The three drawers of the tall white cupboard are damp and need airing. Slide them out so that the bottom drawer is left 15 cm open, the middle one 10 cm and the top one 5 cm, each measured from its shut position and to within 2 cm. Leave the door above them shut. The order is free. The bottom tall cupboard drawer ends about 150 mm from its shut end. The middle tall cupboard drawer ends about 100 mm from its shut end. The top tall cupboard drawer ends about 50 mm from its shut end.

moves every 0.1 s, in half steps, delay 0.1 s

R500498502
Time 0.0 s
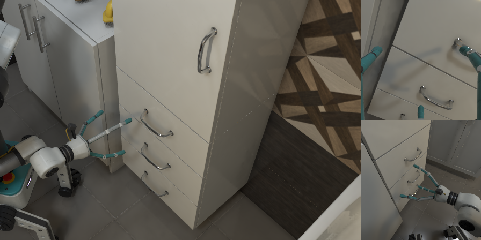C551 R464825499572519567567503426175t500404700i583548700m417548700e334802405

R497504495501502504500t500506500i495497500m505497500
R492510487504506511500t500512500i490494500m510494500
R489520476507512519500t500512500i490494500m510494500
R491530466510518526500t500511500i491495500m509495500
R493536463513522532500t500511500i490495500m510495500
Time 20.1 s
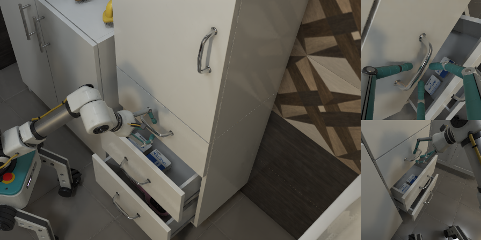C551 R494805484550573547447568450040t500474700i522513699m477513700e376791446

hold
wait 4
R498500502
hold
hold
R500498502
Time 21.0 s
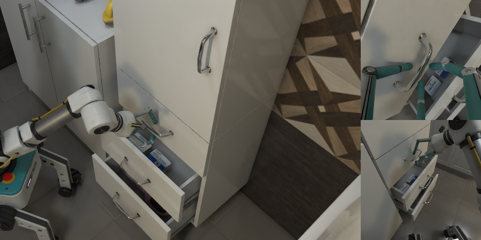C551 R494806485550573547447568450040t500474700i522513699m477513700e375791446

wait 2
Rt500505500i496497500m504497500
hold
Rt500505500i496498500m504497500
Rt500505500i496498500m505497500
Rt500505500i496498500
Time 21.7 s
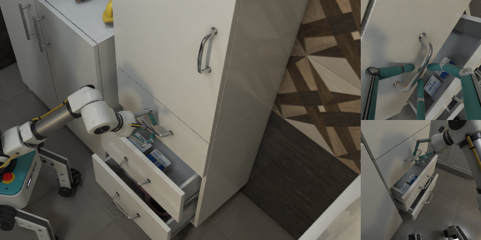C551 R494806485550573547447568450029t500479700i518511699m482510700e375791446

Rt500505500i496498500m505498500
Rt500505500i496498500m505498500
Rt500505500i496498500m504497500
Rt500505500i496498500m504497500
Rt500505500i496497500m504497500
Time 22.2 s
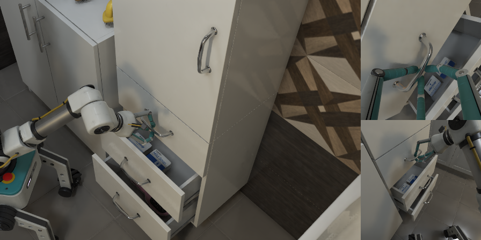C551 R494806485550573547447568450013t500488700i512507699m489506700e375791446

Rt500505500i496497500m505498500
Rt500501500i496497500m505498500
Ri496498500m505497500
Ri496498500
R493498495i496498500
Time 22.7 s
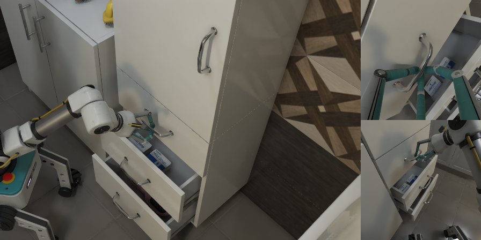C551 R494806485550573547447568450002t500490700i506503700m495503700e375791446

R482498485t500508497i492496496m509495496
R469498475t500521491i477487487m525486486
R461498466t500535484i464480477m538479476
R455496461t500538481i461480475m540479473
R459496463t500536482i462481476m540480474e468506473
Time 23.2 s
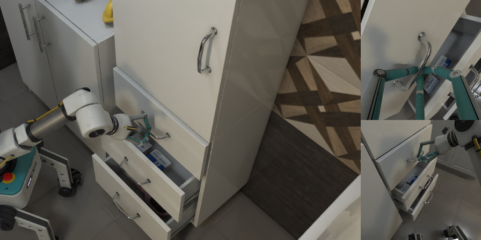C551 R490806481550573547447568450000t500491699i504500698m497499699e372791445

R471496475t500533484e479504479
R484496487
hold
hold
hold
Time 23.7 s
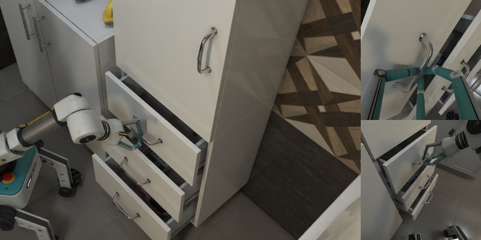C551 R485806476550573547447568450000t500494698i504501698m497501699e367792442

Rt500531485i463480477m539479475
Rt500520491i475487486m526486484
Rt500497498i500501497m500501496
Rt500481501i518512501m482511500
Rt500479502i520512502m480512502
Rt500482503m482510503
Rt500495501m493504501
hold
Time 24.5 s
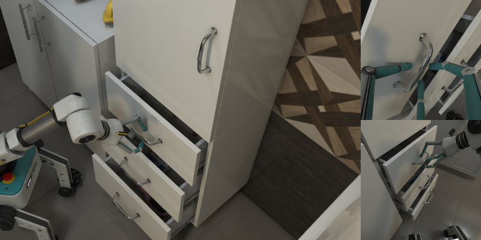C551 R485806476550573547447568450042t500471700i523513699m477513700e367792442

Rt500502500
R493490495
R486478488
R477466478500496498500
R470458471502492498500
R469456465505482497500
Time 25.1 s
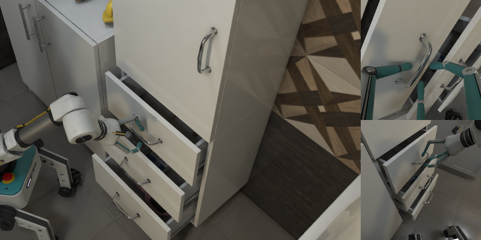C551 R483802474550573547448569450042t500473700i524514699m476514700e366792441

R472456459509474493500
R478458456509470491500
R483462455511472492500
R488470460509474493500
R492476462509478495500
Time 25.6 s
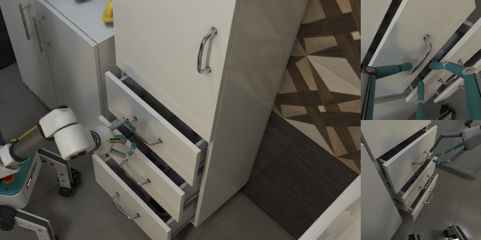C551 R477793465544567560461574446042t500473700i524514699m476514700e368793431

R495482467507480495500
R496488473505484497500e516500458
R498492484
hold
hold
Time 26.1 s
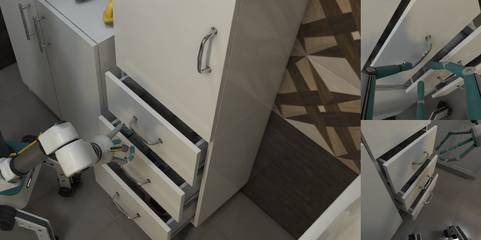C551 R476790459538563568470578445042t500473700i524514699m476514700e372794422

hold
hold
hold
hold
hold
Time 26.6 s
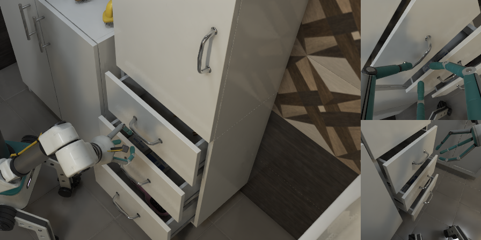C551 R476790459538563568470578445042t500473700i524514699m476514700e372794422

hold
hold
hold
hold
hold
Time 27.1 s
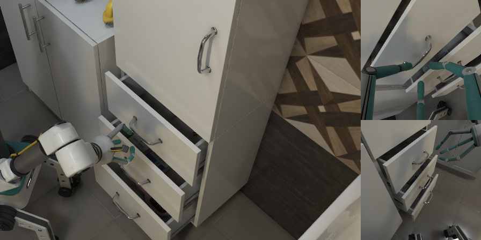C551 R476790459538563568470578445042t500473700i524514699m476514700e372794422

done
